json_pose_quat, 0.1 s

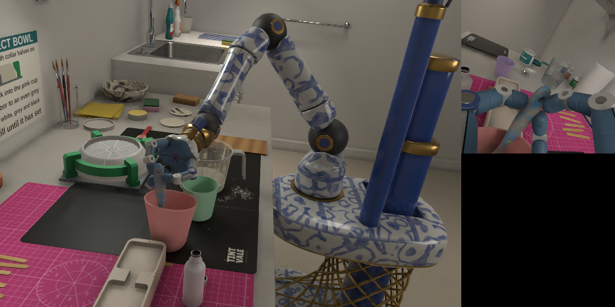R 459 406 181, 25 96 -9, 97 -26 -2, 15, tips 0 -20 130, 10 8 130, -11 8 130. Base. Camera 294 1059 549, 3 -91 -41, -99 -8 10
{"arm": {"position": [0.459, 0.406, 0.181], "rotation": [0.418, -0.589, -0.445, -0.530], "gripper": 0.015, "thumb": [0.000, -0.020, 0.130], "index": [0.010, 0.008, 0.130], "middle": [-0.011, 0.008, 0.130]}, "base": [0.000, 0.000, 0.000]}

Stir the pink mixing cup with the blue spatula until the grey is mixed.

{"arm": {"position": [0.460, 0.404, 0.179], "rotation": [0.377, -0.600, -0.476, -0.521], "gripper": 0.001, "thumb": [0.000, -0.008, 0.125], "index": [0.007, -0.005, 0.124], "middle": [-0.008, -0.004, 0.123]}}
